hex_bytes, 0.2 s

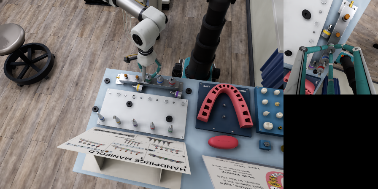R -30 810 502, 0 100 0, 29 0 96, 25, tips 0 -18 198, 17 9 199, -17 10 199. Base. Camera 868, -7 89 45, 100 8 0

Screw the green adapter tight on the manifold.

80E8007FA7FD7FCD84F0C800800800800800800800800800800800800
